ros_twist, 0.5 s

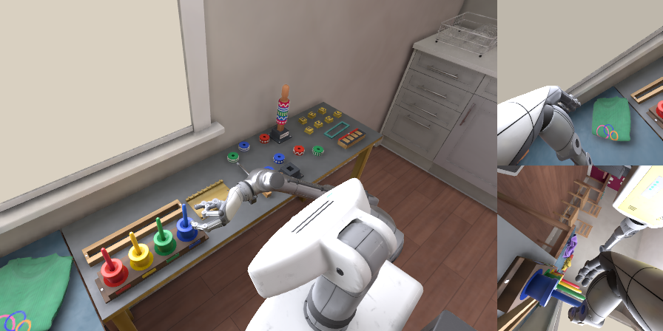R 519 -96 132, 70 69 -20, -69 72 5, 49, tips 13 19 134, 26 84 135, 7 84 135, -10 43 71. L 547 422 339, 0 0 -100, -100 0 0, 104, tips 9 10 133, 25 -112 135, 7 -113 135, -11 -113 131. Base. Camera 21 223 895, 49 -53 -69, -71 -70 3

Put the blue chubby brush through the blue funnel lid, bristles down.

right_twist: {linear: {x: -0.018, y: -0.019, z: 0.156}, angular: {x: 0.00, y: 0.00, z: 0.00}}
right_gripper: {position: 0.059}
right_thumb: {thumb_x: 0.000, thumb_y: -0.003, thumb_z: 0.000}
right_index: {index_x: 0.000, index_y: 0.003, index_z: 0.000}
right_middle: {middle_x: 0.000, middle_y: 0.003, middle_z: 0.000}
right_ring: {ring_x: 0.000, ring_y: 0.000, ring_z: 0.000}
left_twist: {linear: {x: 0.001, y: 0.000, z: 0.000}, angular: {x: 0.00, y: 0.00, z: 0.00}}
left_gripper: {position: 0.104}
left_thumb: {thumb_x: 0.000, thumb_y: 0.000, thumb_z: 0.000}
left_index: {index_x: 0.000, index_y: 0.000, index_z: 0.000}
left_middle: {middle_x: 0.000, middle_y: 0.000, middle_z: 0.000}
left_ring: {ring_x: 0.000, ring_y: 0.000, ring_z: 0.000}
cmd_vel: {linear: {x: 0.000, y: 0.000}, angular: {z: 0.000}}
